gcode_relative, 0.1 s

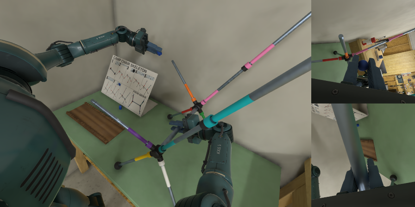R 521 107 214, -33 82 -47, 19 -42 -88, 18. L 592 399 435, 65 -72 -24, -30 -53 79, 19. Base. Camera 206 -227 677, 42 67 -61, 87 -48 8

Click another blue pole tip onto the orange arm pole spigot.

T1 G91 G1 X0.0 Y0.0 Z0.0 A0.0 B0.0 C0.0 S0.2
T2 G91 G1 X0.0 Y0.0 Z0.0 A0.0 B0.0 C0.0 S0.3
